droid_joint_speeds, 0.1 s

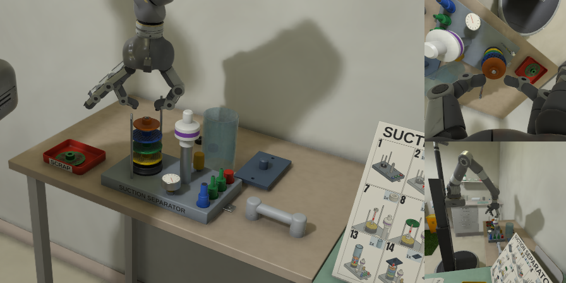R joints 73 46 50 119 -65 49 -106, 452 -231 192, -1 3 -100, -26 97 3, 34, tips 0 -30 158, 30 125 157, 0 27 160, -30 125 157. Torso joints 929. Base. Camera -741 -644 782, 86 18 -47, 24 -97 6

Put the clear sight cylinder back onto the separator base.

[0.00, 0.00, 0.00, 0.00, 0.00, 0.00, 0.00, 0.77, 0.000, -0.015, 0.026, 0.000, 0.000, 0.000, 0.000, 0.020, 0.017, 0.000, 0.000, 0.000, 0.000, 0.000, 0.000, 0.00]
